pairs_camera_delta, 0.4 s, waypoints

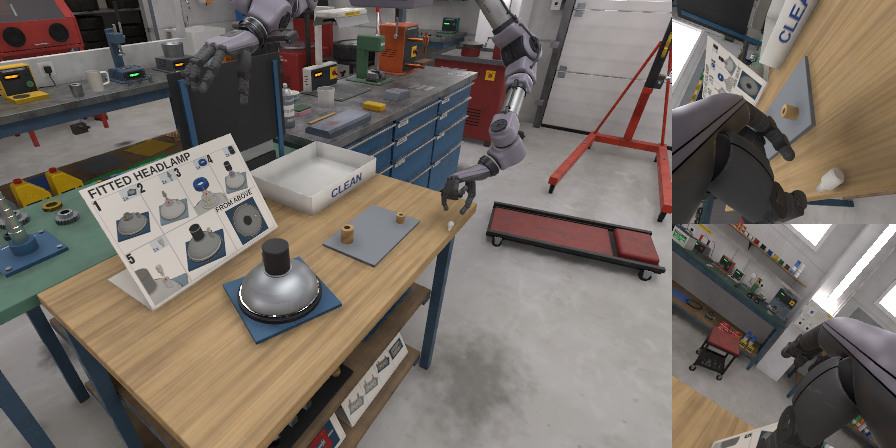R -230 -267 808, -24 95 19, -53 3 -85, 96, tips 15 -12 123, 26 105 124, 5 106 125, -16 106 122, -40 102 103. L 343 -47 1152, -24 97 6, 96 24 -11, 19, tips 15 -21 124, 22 -67 125, 5 -44 74, -11 -40 66, -27 -38 59. Base. Camera 649, -1 -84 -54

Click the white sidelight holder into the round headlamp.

R: position x=+0 y=+0 z=-1 rotation rx=-0.1 ry=+0.0 rz=+0.0 | L: position x=+1 y=+3 z=+5 rotation rx=-2.5 ry=-2.5 rz=+0.2 grip=-9 thumb thumb_x=+0 thumb_y=-2 thumb_z=+0 index index_x=+0 index_y=-2 index_z=+1 middle middle_x=+0 middle_y=+0 middle_z=+1 ring ring_x=+0 ring_y=+0 ring_z=+0 little little_x=+0 little_y=+0 little_z=+1 | base forward=+0 left=+0 turn_left=+0.0
